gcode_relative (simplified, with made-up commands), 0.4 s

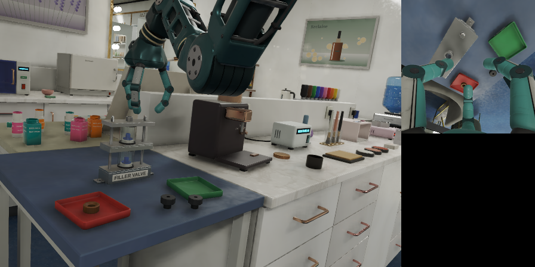R 446 -357 1074, 1 -1 -100, -93 37 -1, 58, tips 0 -37 152, 33 19 152, -33 19 152. Camera 104 344 1160, 26 -95 -18, -95 -28 11

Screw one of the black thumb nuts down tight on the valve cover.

G91 G1 X-74.5 Y28.1 Z-35.3 A0.1 B0.0 C5.0 S57.6
